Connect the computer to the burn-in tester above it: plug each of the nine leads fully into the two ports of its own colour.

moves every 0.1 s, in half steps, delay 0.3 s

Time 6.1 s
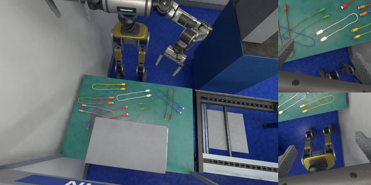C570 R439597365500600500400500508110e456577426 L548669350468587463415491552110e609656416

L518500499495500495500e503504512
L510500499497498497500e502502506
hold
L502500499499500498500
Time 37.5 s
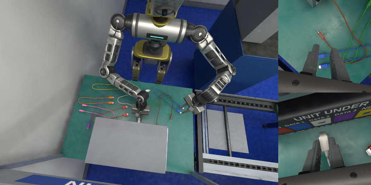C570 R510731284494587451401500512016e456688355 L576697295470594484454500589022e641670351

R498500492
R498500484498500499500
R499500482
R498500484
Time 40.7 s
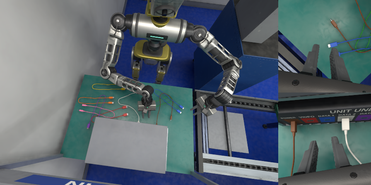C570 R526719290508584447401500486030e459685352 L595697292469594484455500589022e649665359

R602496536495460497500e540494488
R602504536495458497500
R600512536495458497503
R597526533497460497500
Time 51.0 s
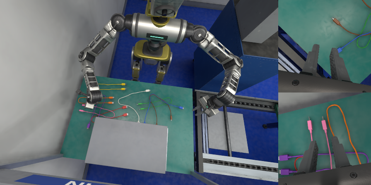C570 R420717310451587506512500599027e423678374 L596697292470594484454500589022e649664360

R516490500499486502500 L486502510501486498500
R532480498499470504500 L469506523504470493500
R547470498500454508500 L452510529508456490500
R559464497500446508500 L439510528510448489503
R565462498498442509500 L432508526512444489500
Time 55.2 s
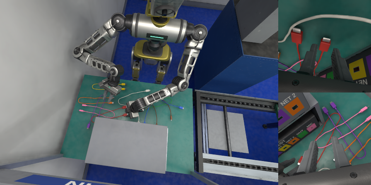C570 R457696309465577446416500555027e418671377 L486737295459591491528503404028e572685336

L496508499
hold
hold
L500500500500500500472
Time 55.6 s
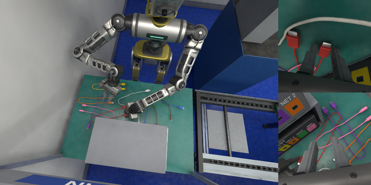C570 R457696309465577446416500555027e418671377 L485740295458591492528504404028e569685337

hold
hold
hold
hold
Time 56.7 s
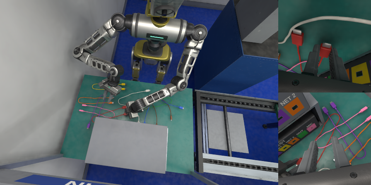C570 R457696309465577446416500554027e418671377 L487736296458591492527504404019e572686336

L559452584500550500500e563496496
L564466589500550500500e564496500
L569482590500550500500
L572496589500550500500
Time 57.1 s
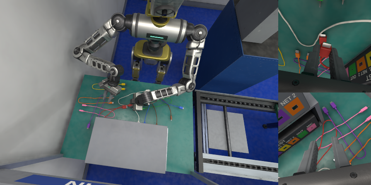C570 R457696309465577446416500554027e418671377 L498720312458590506492502400019e589685334

L577512583500548500500
L578528579500548500500
L580544568500550500500
L577556557500550500500
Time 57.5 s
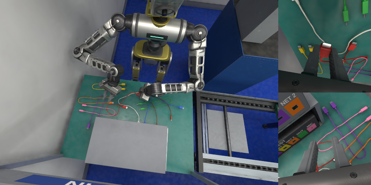C570 R457696309465577446416500554027e418671377 L513717331462591519457501410019e603686337

L568570538500546500500
L557576522500542500500
L537566507500530500500
L518546497500516500500
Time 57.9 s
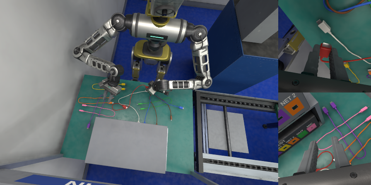C570 R457696309465577446416500554027e418671377 L530727345471591531428500431019e616688344

L505524497
L501508498
hold
L500500500
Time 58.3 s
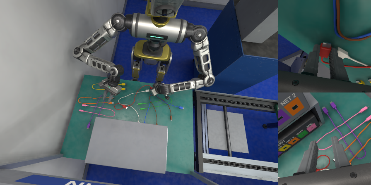C570 R457696309465577446416500554027e418671377 L536739346477590536417500445019e618689346

hold
L500500500500500500515
hold
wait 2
L503488495
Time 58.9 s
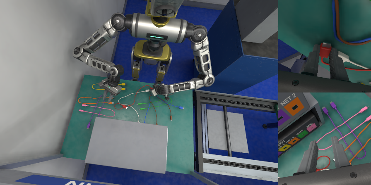C570 R457696309465577446416500554027e418671377 L536740346477591536416500445033e618689347

L507470488
L510458483
L511460485
L508472490
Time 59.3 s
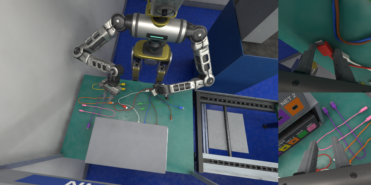C570 R457696309465577446416500554027e418671377 L537738345477591536416500445034e619688346

L503488495
hold
L500500500
hold
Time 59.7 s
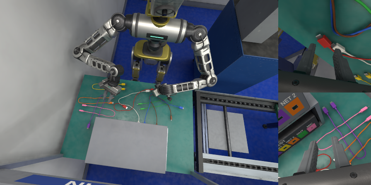C570 R457696309465577446416500554027e418671377 L539731342477591535416500445034e620686344

L505492497498508499500
L517476487493518496500
R512504499500504500500 L529460478486530495500e503464472
R533514500501510498500 L545452466482542492500
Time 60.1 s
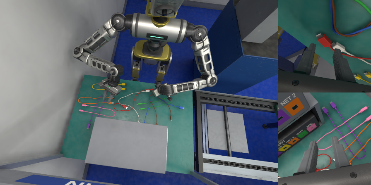C570 R457696309465577446416500554027e418671377 L539730342478591535415500447034e620685344

R553524499503518497500 L554450459480546493500
R570532498503524497500e568530437 L554454455480546493500
R584538499505528497500e567486415 L556460454480546495500
R589540500505530495500e562444403 L560462452479548497500
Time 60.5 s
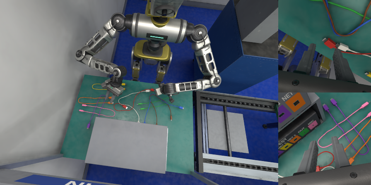C570 R463699308462578450420500560027e424675371 L548720335491596528404499472034e622677338

R589540500505532495500e572444411 L563464447477550500500
R589542502505534495500e587468428 L562466445476550502500
R591544501504534493500e595490444 L562470445476550504500
R593544501502532493500e599500458 L562472445479550506500
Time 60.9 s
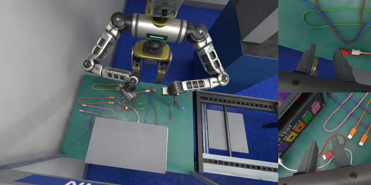C570 R480706308455580460433500575027e434671356 L559713326500599515400500504034e626670337

R593544501502532493500e600494464 L560474443480550509500
R593546499502532491500e600486470 L560476443478550512500
R588550498502532491500e598490481 L560478445478550512500
R580552498502530493500e594510496 L560478445481550513500
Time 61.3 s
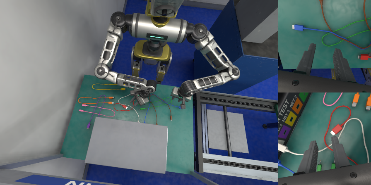C570 R502717308450583476457500590027e460667341 L574706312498600496410500544034e640660344

R564552498502524493500e577524509 L558478446483550515500
R534546497501514496500e544522511 L557480448486548516500
R510534497499506496500 L550482454488544516500
R499518498499502498500 L537486466489534513500
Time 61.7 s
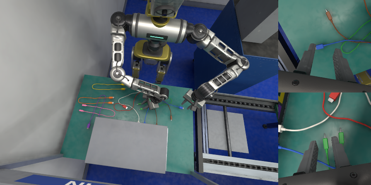C570 R519728308450586489478500597027e480668340 L587701300484598485432500574034e650653355

L525488477492522510500
hold
L503500497500504500500
hold
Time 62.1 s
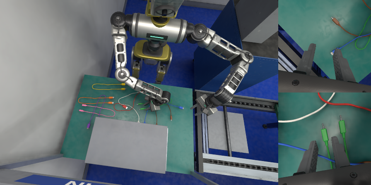C570 R520733307451586490481500598027e483670341 L595697292470594484453500588034e653651360

L500500500
R498504499
R491514498503500497500
R485524498505500495500
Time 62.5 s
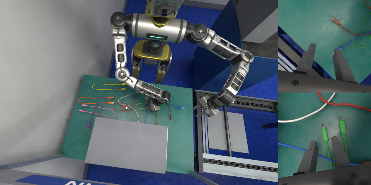C570 R520733307451587490481500598027e483670341 L596697292469594485455500589034e653651360

R483528496505500495500
R485526498505500497500
R489520499
R493512498
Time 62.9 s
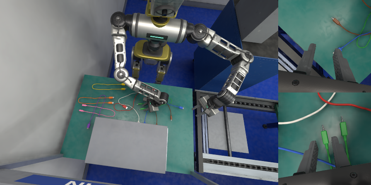C570 R518737307453588493481498598027e480672341 L596697292470594484455500589034e653651360

R496506499
hold
hold
R500500500500500500473
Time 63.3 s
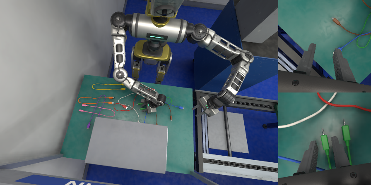C570 R516740306454589494481497598027e479673342 L596697292470594484455500589034e653651360

hold
hold
hold
hold
hold
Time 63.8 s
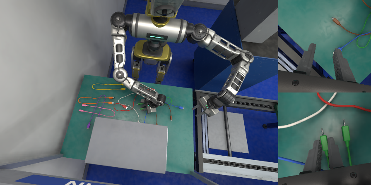C570 R516740306454589494480497598011e479673342 L596697292470594484455500589034e653651360

R498478499
R493454498500498500500
R475432492498480501500
R458424488498458501500e428452484
R438428483499448502500e409444491
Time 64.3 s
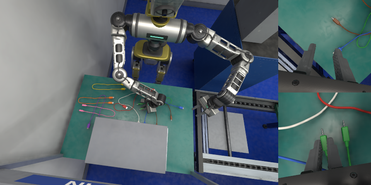C570 R515735306454589493480497598011e477671341 L596697292470594484455500589034e653651360

R425440482501446502500e400448503
R416454478501446502500e391452518
R412468477498444501500e388456531
R409482476498444501500
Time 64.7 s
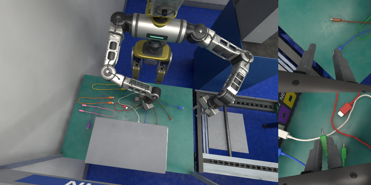C570 R503720303459588476447498585011e458661340 L596697292469594484455500589034e653651360

R409496476498444501500
R411516474498446501500
R417534474498446501500
R433554474498446501500
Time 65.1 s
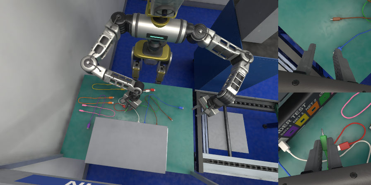C570 R483716298472587460417499556011e434653349 L596697292469594485455500589034e653651360

R452564473498450499500e462506543
R471554476498466499500e486506518
R487538481498482501500
R497522490
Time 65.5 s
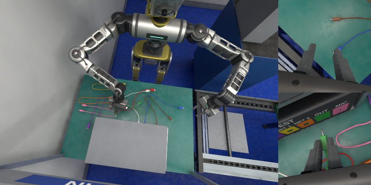C570 R469726292490587451402500520011e421653361 L596697292470594484455500589034e653651360

hold
hold
hold
hold
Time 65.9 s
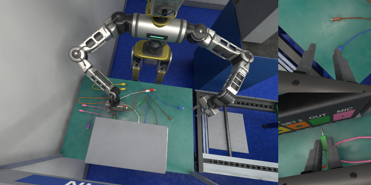C570 R467732290494586450401500512011e421655362 L596697292470594484455500589034e653651360

R500500492504500499500
R498498484508500498500
R497498482
R498498486
R499500488
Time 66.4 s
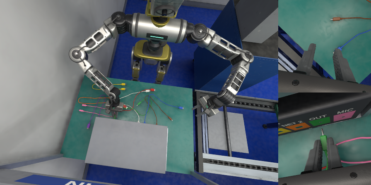C570 R467731288494588452401500512011e422654360 L596697292470594484455500589034e653651360

R498500486
R498500478
R496500470
R496500468
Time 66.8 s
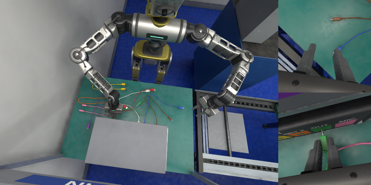C570 R466731285495588453401500512011e424654359 L596697292470594484455500589034e653651360

R496500470
R497500472
R497500474
R498500484
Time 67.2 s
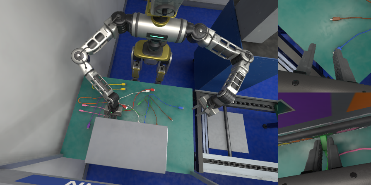C570 R466731283495589455401500512011e425654357 L596697293470594484455500589034e653651360

R500500494
R500500500
R501500504
hold
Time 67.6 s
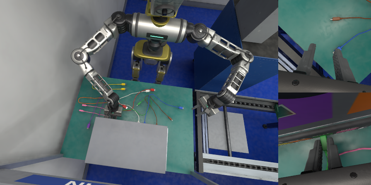C570 R466731283495589455401500512011e425654357 L596697292470594484455500589034e653651360

hold
R503498503500500500511
hold
R501496504
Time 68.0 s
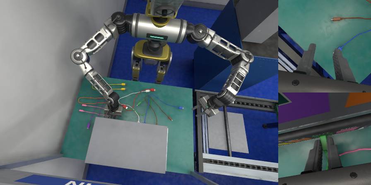C570 R466731283495588453401500512011e424655358 L596697292470594485455500589034e653651360

R501482512
R508464525500496500500e483476513
R527448541499480498500e474468521
R546444556500462500503e472466526
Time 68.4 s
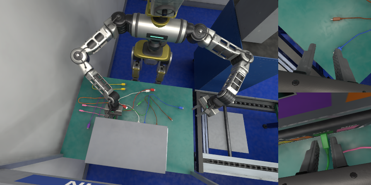C570 R467730284495588453401500512022e424654359 L596697292470594484455500589034e653651360

R561450567500452500500
R570460571500450500505
R574472572500448500500
R577480573498448501500
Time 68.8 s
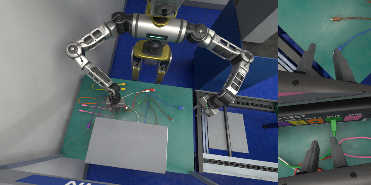C570 R475718296506588452401501488025e418647364 L596697292470594485455500589034e653651360

R580488577500448500500e503490495
R582494576500450500504e511492485
R584500576499450498500
R582508576499448498500
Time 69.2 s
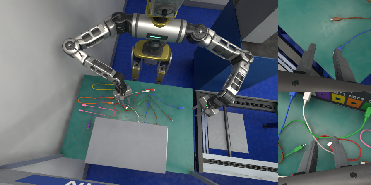C570 R490714310521587456410500456027e417646366 L596697292470594485455500589034e653651360

R579516575499448498500
R579524573500450500503
R578534571500450500500e544518456
R573542568500448500500
